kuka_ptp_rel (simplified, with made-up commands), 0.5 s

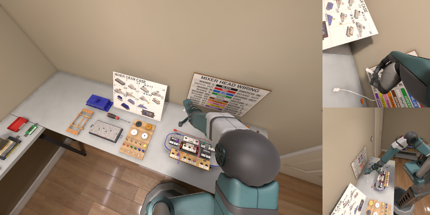R joints -79 47 101 -20 -20, 180 643 222, 26 23 -94, -10 97 21, 0, tips 18 39 107, 19 51 109, 7 45 62. Torso joints 813. Base. Head 82 58. Camera -50 242 930, 7 52 -85, 99 -14 0

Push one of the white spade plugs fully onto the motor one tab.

PTP_REL {A1 1.41, A2 -1.41, A3 21.02, A4 -26.18, A5 -24.24}
SET_thumb({thumb_x 0.0, thumb_y 4.0, thumb_z -3.0})
SET_index({index_x 0.8, index_y -3.0, index_z -3.0})
